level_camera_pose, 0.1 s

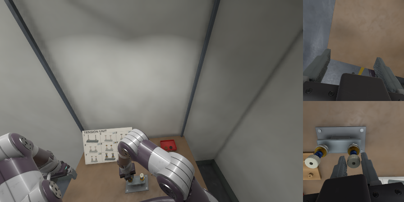R -150 818 284, 1 100 0, -96 1 -27, 33. L -514 722 241, 0 100 0, 97 0 23, 94. Base. Camera 959, 0 56 83, 100 0 0
R463704321501600500404501473033 L372680310500600500597500523094 B500500500

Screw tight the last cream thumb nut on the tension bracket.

R463704321501600500421501439019
